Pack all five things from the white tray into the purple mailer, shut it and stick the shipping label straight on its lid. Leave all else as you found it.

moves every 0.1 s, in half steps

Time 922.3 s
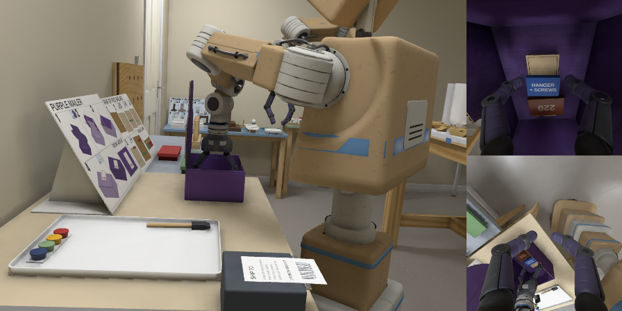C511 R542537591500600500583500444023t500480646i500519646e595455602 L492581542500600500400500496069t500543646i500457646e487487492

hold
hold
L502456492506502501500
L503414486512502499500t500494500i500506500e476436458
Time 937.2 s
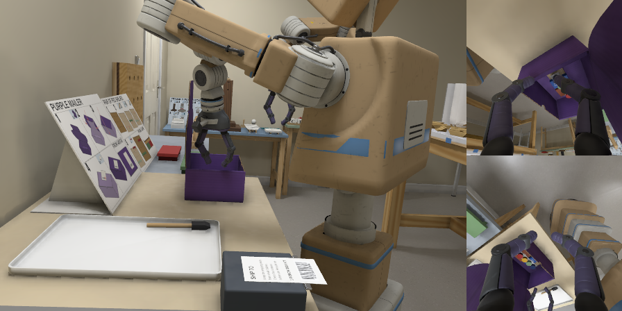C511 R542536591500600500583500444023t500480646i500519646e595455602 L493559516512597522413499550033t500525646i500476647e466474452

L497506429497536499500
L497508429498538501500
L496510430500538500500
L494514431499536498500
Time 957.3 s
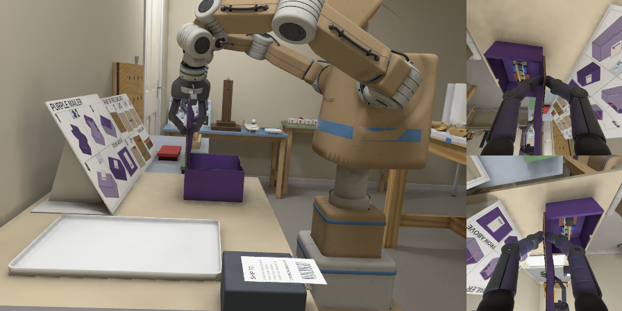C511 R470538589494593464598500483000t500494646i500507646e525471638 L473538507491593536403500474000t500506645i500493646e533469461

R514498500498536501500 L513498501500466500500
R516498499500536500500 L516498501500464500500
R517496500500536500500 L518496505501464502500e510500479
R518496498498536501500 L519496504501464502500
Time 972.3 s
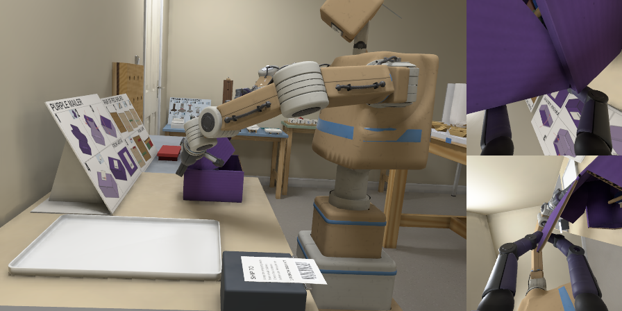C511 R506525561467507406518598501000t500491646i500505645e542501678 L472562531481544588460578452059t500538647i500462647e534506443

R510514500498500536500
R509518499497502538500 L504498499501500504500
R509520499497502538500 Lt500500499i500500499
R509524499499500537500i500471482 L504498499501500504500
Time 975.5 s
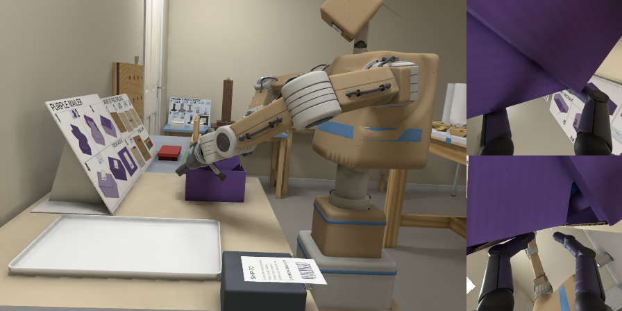C511 R509555561476523406561579504030t500476646i500523647e539512674 L474563531468534588435560453060t500538646i500461646e538511438

R510524500501496484500 L510512500491504518500
R512528499502500489500 L510512500488506518500
R510528500 L510514500487506513500
R510526500499500503500 L510514500486506512500
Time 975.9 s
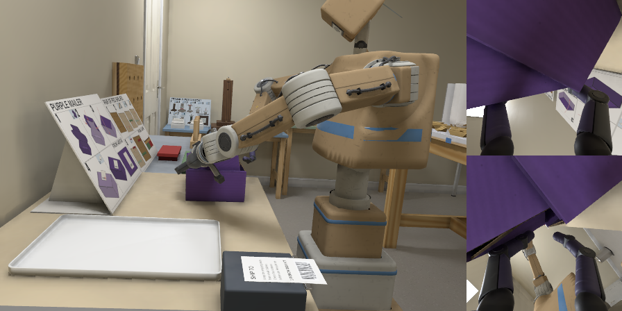C511 R511561561478524406565576505031t500475646i500523647e540514674 L475563531466535587427549452060t500538646i500461646e538510438

R509528499500500507500 L510514500485504513500i500503501e491488508
R507524500500500507500 L510516500486504512500e491486508
R504514499 L508514502490502507500e495496506
L508514502493502505500
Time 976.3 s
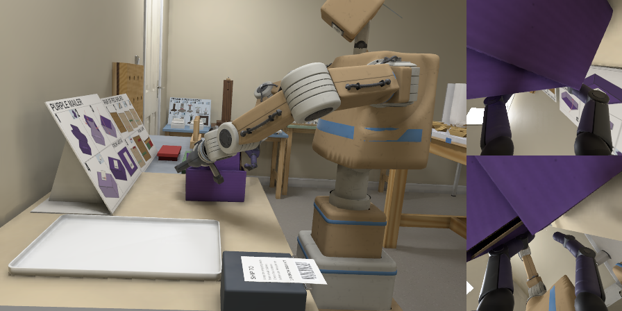C511 R513566561477523406561579504030t500476646i500523647e540519673 L475564531465538586424542451060t500538646i500461647e537507439

R499496498500500500500
Rt500497500
R499494503 Li500504500
R509488530 L507514503492500503500
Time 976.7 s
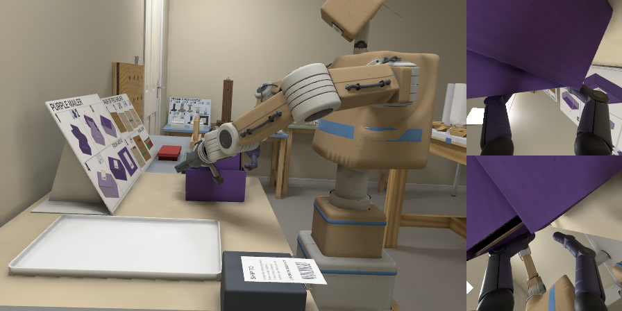C511 R513566562477523405561579504030t500477646i500523647e541519673 L475564531465538586423541451060t500538646i500461647e537508439

R517482561e550482548 L507514503489500505500
R519478574e565480555 L507512503487502509500
R518478575t500501500e564472551 L504508502486500512500
R516478576t500503500e564470544 L504508502487500513500
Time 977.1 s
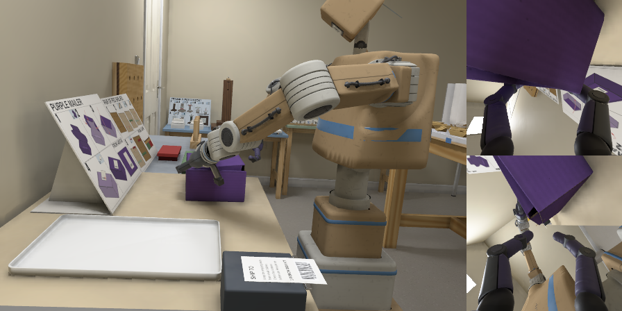C511 R517562578476523406561579504032t500474646i500523647e554514685 L476566531463542583420532449060t500538646i500462647e537506439

R516480569e562472537 L504506502489500512500
R511486541e535482520 L504510502488498511500
L502508503488498511500
L501506502490498510500
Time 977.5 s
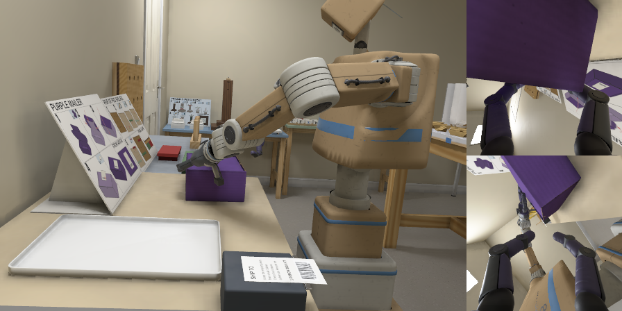C511 R519560586477523406561579504030t500476646i500523647e562510690 L476566532459544580419522446059t500538646i500463646e536505439

R500498500 L501508502492498506500
hold
hold
Li500502501
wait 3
R501498502
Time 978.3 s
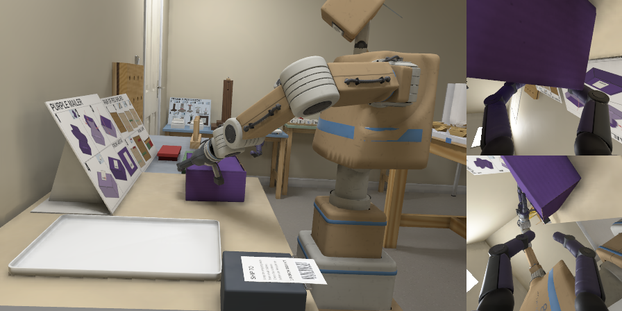C511 R519560586477523406562579504030t500476646i500523647e562510690 L476566532459544580418521446059t500538646i500463646e536505439

R499498503
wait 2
Li500501502
hold
R492494503504502495500t500503499i500496499 L501504497501498497500
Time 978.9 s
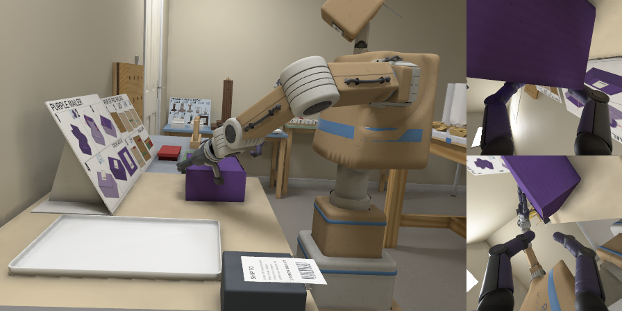C511 R518560586477523406562579504030t500476646i500523647e562510690 L476566532459544580418521446059t500538646i500462646e536505439

R476486507513508484500t500510497i500486496 L500492490510500486500
R464478510519514475500t500504499i500495499 L501470480516500481500
R462476512520516472500t500511497i500485495 L502442464514502485500i500500499
R464478510521514474500t500500501i500499501 L507438447503504498500t500488500i500513499
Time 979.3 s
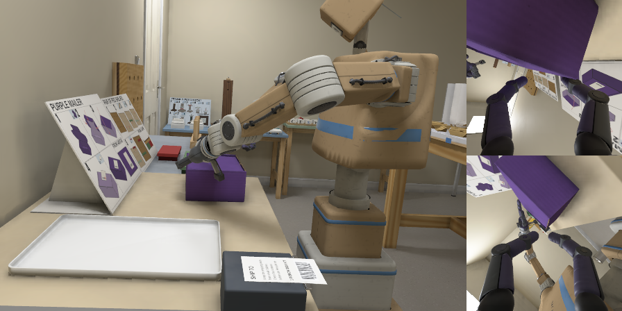C511 R512558588474536410572569507015t500483644i500514644e562505690 L476562529463542583421534448058t500538646i500463648e539503435

R462478509521514474500t500497501i500505502 L511448434493510512500i500514499
R462478509521514474500t500494502 L513468430486514519500t500488500i500513499
R459478511521514474500 L511484432483514524500t500495500
R459480511521514474500t500499501 L512492436481516525500t500495500i500504499
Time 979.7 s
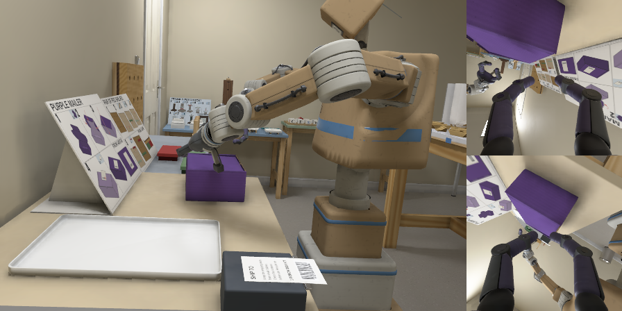C511 R502553592475556421587549507020t500481645i500518646e556498688 L478553513465544583414520453032t500525646i500477647e548497427

R461480510522516473500 L512494436481516525500t500498500i500504499
R460478508521516471500 L512494436481516525500t500492498i500513496
R460480508520514472500 L515494437481516525500t500497499i500504499e530498480
R461480510521514474500 L513496438481516525500t500492498i500510497e530502480
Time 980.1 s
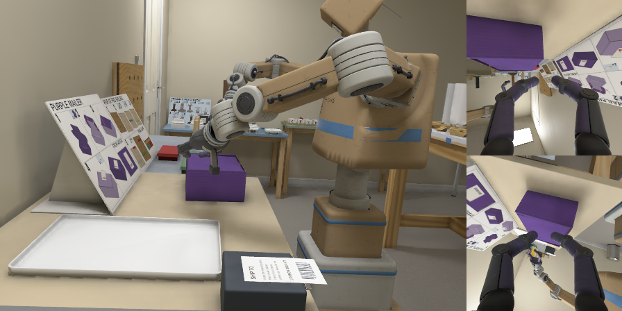C511 R492550594480572433596528502021t500481646i500518646e546489680 L480552498466549580407496463017t500519645i500485644e555494422

R459480511521514474500 L513496438481516525500t500502501i500494502e528500484
R459480511521514474500e453450435 L513494438483514524500e526498485
R459480511522514473500 L513494438481514525500e527498486
R470482509518512480500 L513492438481516525500e524500489
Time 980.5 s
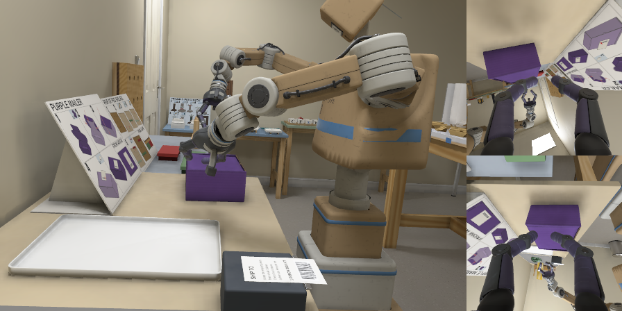C511 R483546597491584447600508495021t500481646i500518646e536478667 L483552484465553577407473476023t500521646i500481646e563494418

L513494438480516524500
R501498502 L514492439480516524500
L514494442481516525500
R501498502500500500500 L511494439481516525500
